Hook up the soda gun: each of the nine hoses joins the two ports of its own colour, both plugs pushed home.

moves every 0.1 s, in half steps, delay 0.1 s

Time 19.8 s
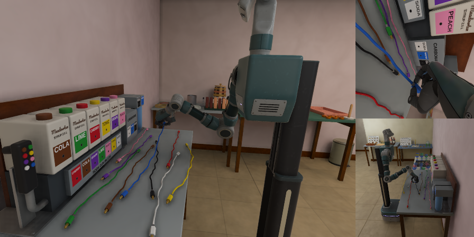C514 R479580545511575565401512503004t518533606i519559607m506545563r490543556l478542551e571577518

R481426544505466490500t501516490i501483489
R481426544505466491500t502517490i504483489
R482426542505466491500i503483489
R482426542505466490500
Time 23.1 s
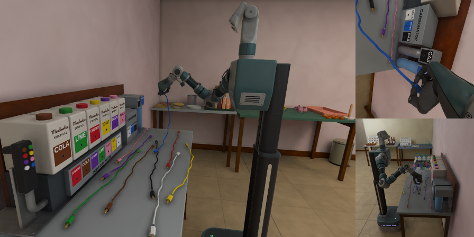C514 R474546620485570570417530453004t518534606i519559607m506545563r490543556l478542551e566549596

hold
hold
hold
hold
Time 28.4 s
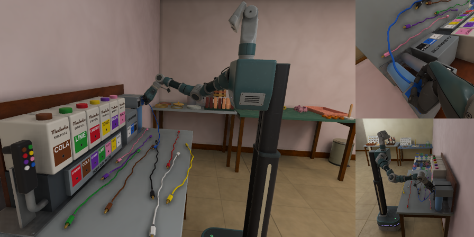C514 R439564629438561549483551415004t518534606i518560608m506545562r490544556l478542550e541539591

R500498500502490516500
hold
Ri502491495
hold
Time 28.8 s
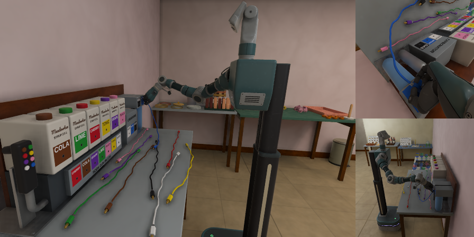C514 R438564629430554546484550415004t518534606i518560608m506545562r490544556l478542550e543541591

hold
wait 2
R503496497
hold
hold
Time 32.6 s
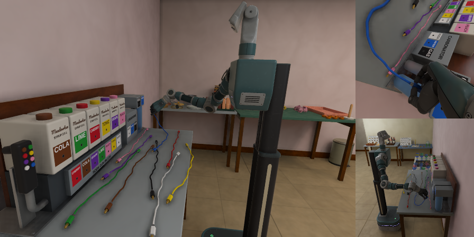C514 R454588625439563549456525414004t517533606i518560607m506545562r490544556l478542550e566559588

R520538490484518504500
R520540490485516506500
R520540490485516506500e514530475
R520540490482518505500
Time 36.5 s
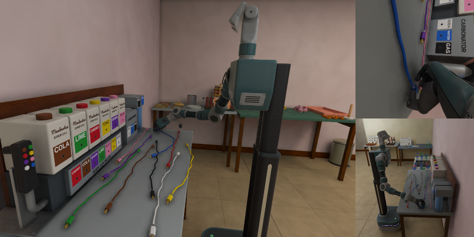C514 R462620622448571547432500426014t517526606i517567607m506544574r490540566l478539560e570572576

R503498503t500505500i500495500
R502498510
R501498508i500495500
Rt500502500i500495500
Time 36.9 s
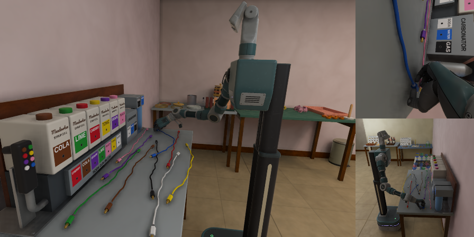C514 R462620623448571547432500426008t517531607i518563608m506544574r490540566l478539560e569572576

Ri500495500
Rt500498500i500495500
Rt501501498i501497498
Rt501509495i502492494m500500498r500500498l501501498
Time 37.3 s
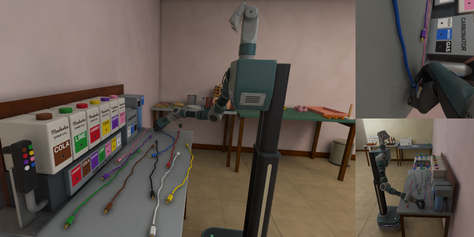C514 R462620623448571547432500426007t517530606i518559608m506544574r490540566l478539560e569572576

Rt502517492i503487491m500500497r500500497
Rt502517491i503484490m500500497r500500497l501500497
Rt501513494i502487493m500500497r500500497l501500497
Rt500508496i501491495m500500497r500500497
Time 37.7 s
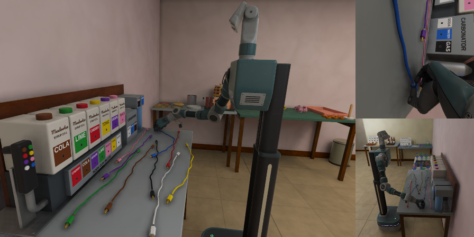C514 R463620623448571548432500426005t518532607i518560608m506544570r490540562l479539556e569572576

Ri502492495m500500497r500500497l500500498
Rt501507496m500500497r500500497l500500498
Rm500500497l500500498
Rm500500497r500501497l500501498
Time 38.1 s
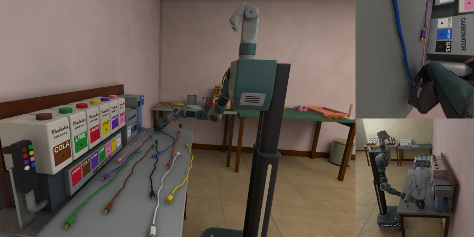C514 R463620623448571548432500426005t518532606i519560608m506544566r491540559l479540554e569572576

R501498497t501510494i502488493m500500497l500501498
R501486497t501512493i502487492m500501498
R501470497t501511494m500501498r499501499l500501499
R504446499503498501500t500507496i502491495l500501499
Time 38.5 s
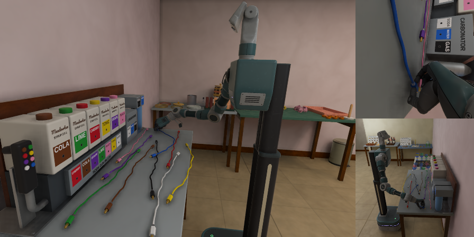C514 R462617623448571547433500426006t519532606i518560608m506545563r490541557l479541552e570571577

R504428499507496502500r499501499
R502410499517492504500r500502499
R502400499524490506500
R500394500526488507500t500509496i502491496
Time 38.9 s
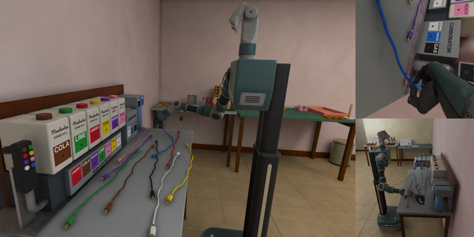C514 R462599624444564552436507423004t518533606i519559607m506545562r490543556l478542551e575568582

R499394498528486506500e510476526
R500394500528486506500e508474525
R502394499530486506500i501490495e507470529
R502396499530484506500t500506497i500493497
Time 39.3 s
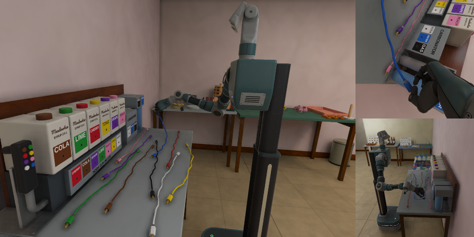C514 R462572624434548559445523420000t518539603i520551604m506545562r490543556l478542551e578562588

R498402501529484504500t500506498i500494498
R491430504526484496500t499499503i499500503m500499512r500497511l501497509
R492470501514490492500t500501503
Rt500503502i500500502l500499507
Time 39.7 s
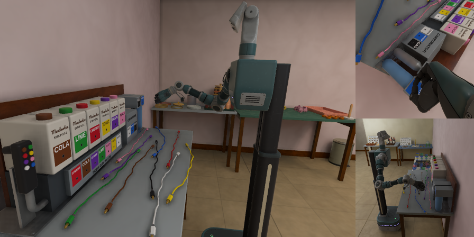C514 R460560625430540559453536419000t517539606i519551607m507543572r490540564l479539558e577554594

R503500497500500500500t500504500r500500502
Rt501505497i501495497m500500499r500500499l500501499
Rt500502498i500496498m500500497r500500497l501500497
Rr500500497l501500497
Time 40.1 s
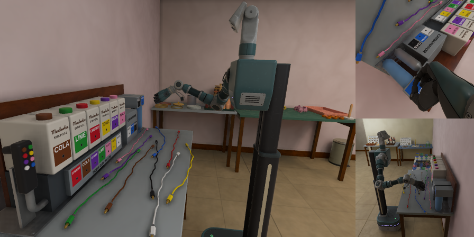C514 R460560625430540559453536419000t517540606i519551608m507544573r490540565l479539558e577554594

R501496497498502501500i500498499m500500498
R501490502494506500500t500497501i499504500m500499500r499500500l500500501
R502482506489512500500t500489501i498514500m500500502r500500502
R502478510483520500500t500488499i498517500l500500502
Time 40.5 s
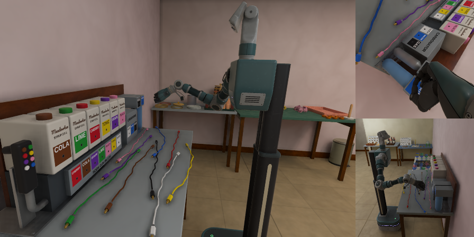C514 R460558626434544561448531420003t517533607i518560608m507544572r490540564l479539558e576554594

R500488511479524502500t500488501m500500502r500500502l500500502
R501520513477526502500t500493501
R501554514479524502500t500497500
R501578514479524502500
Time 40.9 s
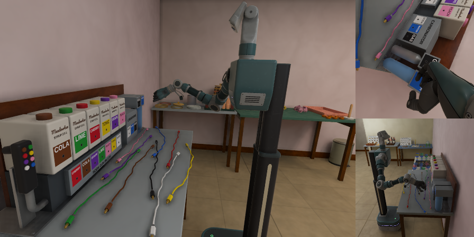C514 R460563630444553564435519426016t517525607i517569608m507543574r490540566l479539560e574556592

R501588513479524502500
R501592513481522501500e487536466
R499592513481522501500
R499592513481522501500
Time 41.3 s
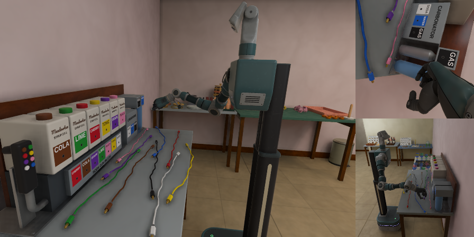C514 R460584633455563563423508437016t517525606i517569608m507543574r490540566l479539560e571564585

R501588513481520501500
R501574514486518501500
R501556513490514502500
R503540507494508500500
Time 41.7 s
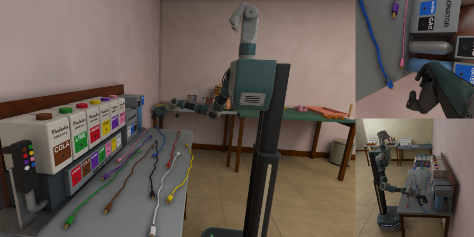C514 R460603637463570561415500448016t517525606i517569608m507543574r490540566l479539560e568568581

R502526506496506500500
hold
hold
R503498497
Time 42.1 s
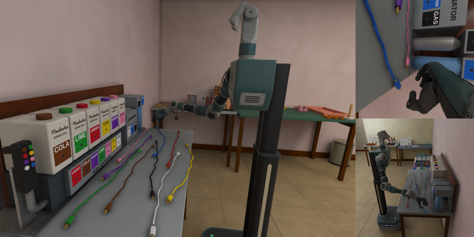C514 R460605638464571561414500449016t517525606i517569608m507543574r490540566l479539560e567568580

hold
hold
R500510500496502500500
R499526503493504498500
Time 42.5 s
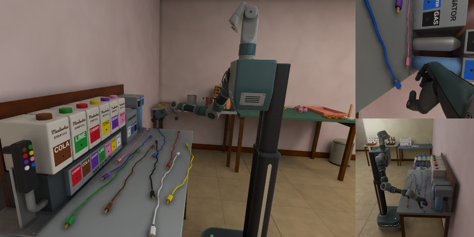C514 R460606638465572560414499450016t517525606i517569608m507543574r490540566l479539560e566568580

R497540503490504495500
R497546503490504495500
R499542503494504496500
R502532499
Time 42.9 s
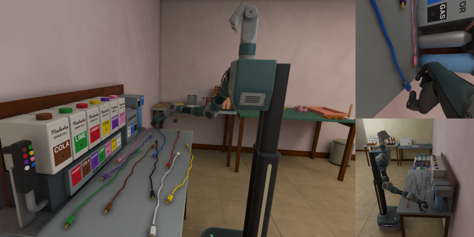C514 R460617639469577556412499453016t517525606i517569608m507543574r490540566l479539560e561567579

R501522497
R501514497
hold
R503500497
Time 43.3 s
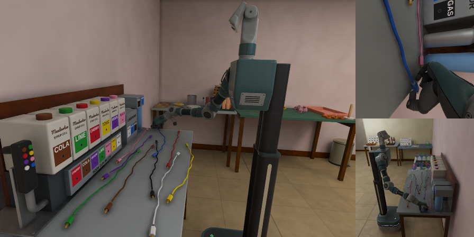C514 R460620639469577556412499453016t517525606i517569608m507543574r490540566l479539560e560567578

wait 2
R502498499t500503500i500497500
R502500499t501505500i501495500
Ri501495500
Rt500503500i500495500
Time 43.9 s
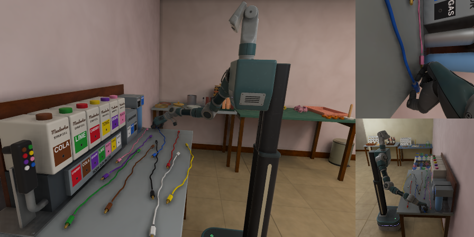C514 R460621640469577556412499453011t517528606i518565608m507543574r490540566l479539560e559567578

Ri500495500
Rt500502500i501495500
Rt500503500i500497500
Rt501502498i501496498
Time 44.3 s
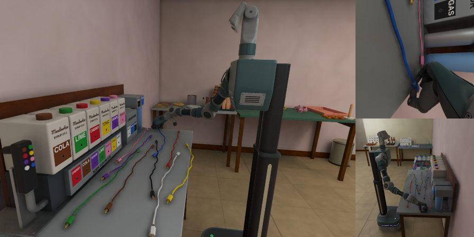C514 R460620639469577556412499453006t517531607i518561608m507543574r490540566l479539560e559567578

Rt501510494i502489493m500500498r500501498l500500498
Rt502517491i504483489m500500497r500500497l501500497
Rt501513493i503487492m500500497r500500497
Rt501508497i502491496m500500497r500500497l501501497
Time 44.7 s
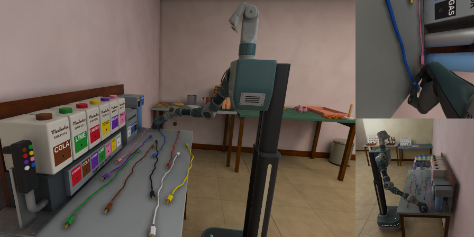C514 R460621640469577556412499453003t518533605i519559607m507543571r490540563l479539557e559567578

Rt500506498i500494497m500500497r500500497
Rt500507496i499492495m500500497r500500497l500500498
Rt500506496i500493496m500500497r500500497l500500498
Rt500505497m500500497l500500498
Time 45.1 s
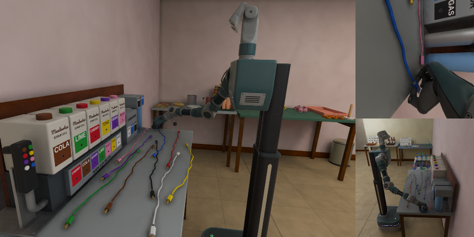C514 R460621640469577556412499453003t518533606i518559607m507543567r490540560l479540554e559567578

R501496497m500500497r500501497l500501498
R503484497m500500497l500501498
R503466497
R502444495503498501500m500501499r500501499l500501499e509498507
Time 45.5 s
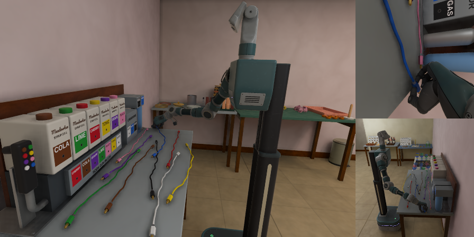C514 R460617639469577556412499453003t518533606i518559607m507543564r490541557l478541552e561567579

R504426494506494500500e514496509
R505410492514486499500
R508400488523480500500m500501499r499502499
R509396486528476500500t500506496i502492496
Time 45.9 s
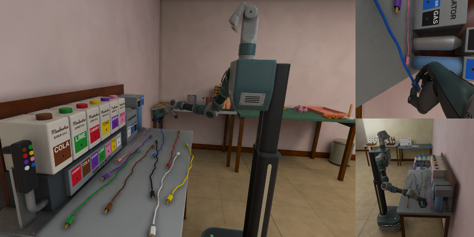C514 R461596638462569562418507443004t518533606i518559607m507545563r490543556l478542551e567566582

R509398486530476499500t500508495i502490494
R508400486530476499500t500510494i502488493
R508400486528474500500t501512493i503486492
R510400487527474498500t500514492i503485491e517466532
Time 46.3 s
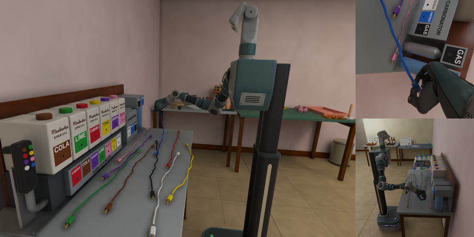C514 R462574635450555567430521431003t519534605i518559607m507545562r490543556l478542551e573559590

R508402488529476497500t500512494i503486493
R501422487526474494500t500511494i503487493
R494446485522472489500t500507496i502490495l500500499
R488476485517474483500t500509495i501488493
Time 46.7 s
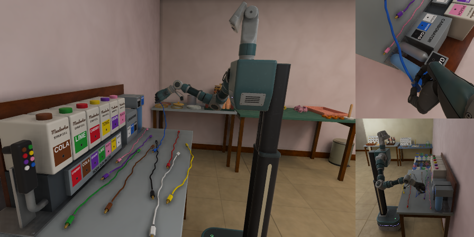C514 R461560633441546566444536425003t518534605i521559607m507545562r490543556l478542551e574551596

R482498486515474477500t501511494i500486492
R477508485513474473500t501513492i503485490l501500500
R476510483511476474500t500510495i503488493
R471512486511476474500t499505497i502493496m500500499r500500499
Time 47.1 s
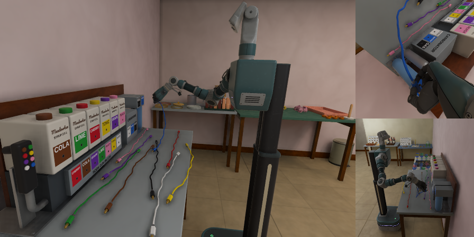C514 R456561630438551560467552421003t519534605i520559607m507545562r489543556l478542550e565545598

R463514488509478473500t499504497
R454514492504486473500i498493496
R449514496501492474500m500500501
R457510500499496481500t500506497i501490495r500500501
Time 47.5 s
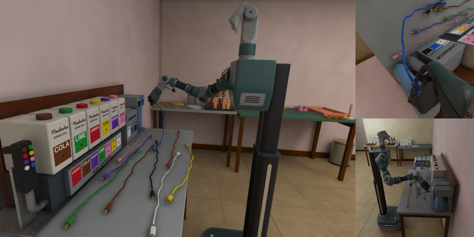C514 R446565629442561555488560421003t519534605i519559607m507545562r490543555l478542550e547539594

R471504498499498487500t500508496i502489494
R490500497
Rt499505497i501491496r500500499
Rt500504497i501493496
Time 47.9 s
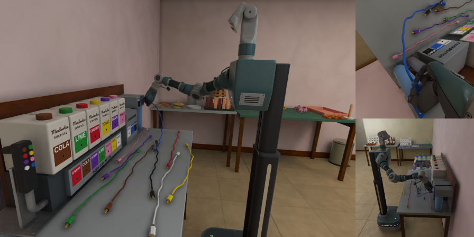C514 R442566629445564554493561421003t519534605i519559607m507545563r490543556l478542550e540536592

Rt499504497
hold
hold
hold
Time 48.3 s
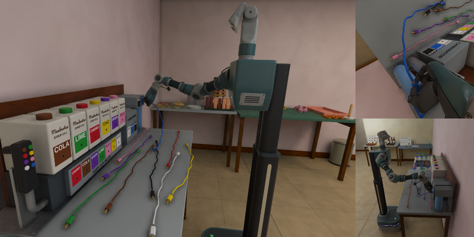C514 R442566629445564554492561421004t519534605i519559607m507545563r490543555l478542550e540536592

hold
R499500498500498496500
R497502499501496491500
R496502500500496489500
R498502501500496489500
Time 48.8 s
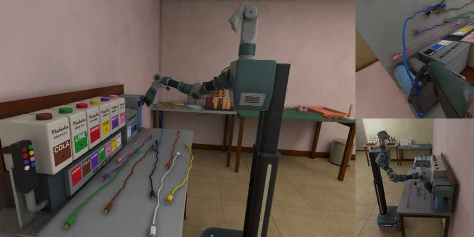C514 R441567630447566553496561421004t519534605i519559607m507545563r490543555l478542550e536533590

R496500500
R493498498501498497500
R493496498
R494494496501496504500
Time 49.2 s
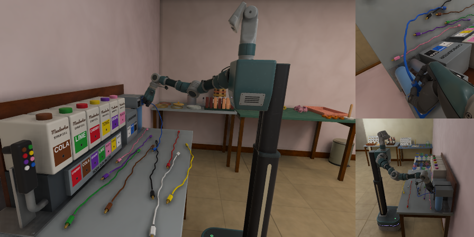C514 R439567630449568552501561421003t519534605i519559607m507545563r490543555l478542550e532530588

R495494493502492510500
R497494493501490514500i501492496
R495490493501490514500t499507497i502490495
R496490495501490514500t499509495i502488493
